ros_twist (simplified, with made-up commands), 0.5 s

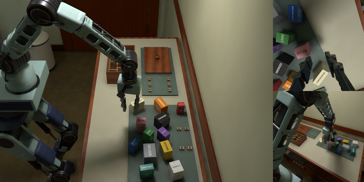R 516 -74 140, 1 3 -100, -99 17 0, 39. Base. Camera 528 -906 1077, 1 71 -71, 100 -1 1

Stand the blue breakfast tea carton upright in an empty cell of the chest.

twist: {linear: {x: 0.025, y: -0.215, z: -0.027}, angular: {x: -0.05, y: 0.00, z: -0.62}}
gripper: {position: 0.039}
cmd_vel: {linear: {x: 0.000, y: 0.000}, angular: {z: 0.000}}
